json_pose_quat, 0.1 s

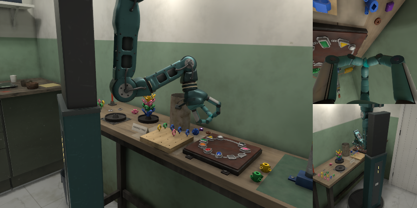R 394 -94 955, 66 -23 -72, 75 23 62, 12, tips 0 -14 136, 13 7 136, -12 7 135. Base. Camera -209 -783 1254, 43 86 -27, 90 -44 3
{"arm": {"position": [0.394, -0.094, 0.955], "rotation": [0.350, 0.606, 0.701, 0.139], "gripper": 0.012, "thumb": [0.000, -0.014, 0.136], "index": [0.013, 0.007, 0.136], "middle": [-0.012, 0.007, 0.135]}, "base": [0.000, 0.000, 0.000]}

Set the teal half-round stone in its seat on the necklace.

{"arm": {"position": [0.404, -0.117, 0.939], "rotation": [0.315, 0.741, 0.562, 0.190], "gripper": 0.000, "thumb": [0.000, -0.012, 0.135], "index": [0.010, 0.004, 0.134], "middle": [-0.011, 0.005, 0.135]}}
